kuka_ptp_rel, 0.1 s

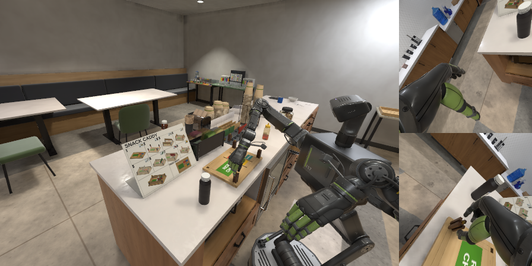R joints -48 127 43 124 85 -33 29, 436 -161 291, 4 0 -100, 74 67 3, 22, tips 15 21 124, 16 73 126, 7 44 74, -10 41 65, -22 41 58. L joints 112 70 -76 120 86 -93 48, 419 289 452, 0 1 -100, -100 1 0, 96, tips 15 12 123, 21 -106 124, 4 -106 125, -13 -107 122, -28 -104 102. Torso joints 404. Base. Camera 781 562 888, -15 -89 -43, -99 15 4

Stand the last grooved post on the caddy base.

R: PTP_REL {A1 3.34, A2 -1.78, A3 0.01, A4 0.40, A5 2.74, A6 -2.85, A7 -0.60}
R: GRIP(22.0)
L: PTP_REL {A1 0.03, A2 -0.02, A3 0.01, A4 0.04, A5 0.01, A6 -0.04, A7 0.05}
